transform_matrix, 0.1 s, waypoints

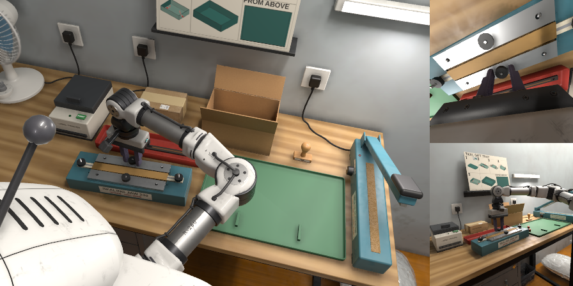R 688 163 82, -1 0 -100, 8 100 0, 32. Base. Camera 58 -219 945, 66 14 -74, 26 -97 5
matrix: -0.997 0.083 -0.009 0.688 0.083 0.997 0.002 0.163 0.009 0.001 -1.000 0.082; gripper: 0.032
base: 0.000 0.000 0.000

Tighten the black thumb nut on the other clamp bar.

matrix: -0.796 -0.605 -0.006 0.688 -0.605 0.796 0.005 0.163 0.001 0.008 -1.000 0.081
